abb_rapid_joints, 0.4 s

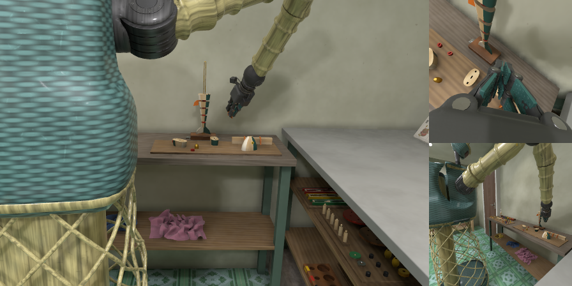R joints 136 58 4 105 12 -2 -87, 761 -503 156, 62 29 -73, 41 -91 -1, 3. Torso joints 721. Base. Camera -826 -316 463, 96 -7 -28, -6 -100 3
MoveAbsJ [136.3,57.9,3.9,104.9,12.4,-2.2,-87.0], vmax, fine, tool0;
g_MoveTo 3.3;
Set_torso [721.1];
Set_base [0.0,0.0,0.0];

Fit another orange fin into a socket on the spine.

MoveAbsJ [135.8,54.0,5.3,98.1,7.4,-20.0,-90.5], vmax, fine, tool0;
g_MoveTo 0.0;
Set_base [0.1,0.0,0.0];
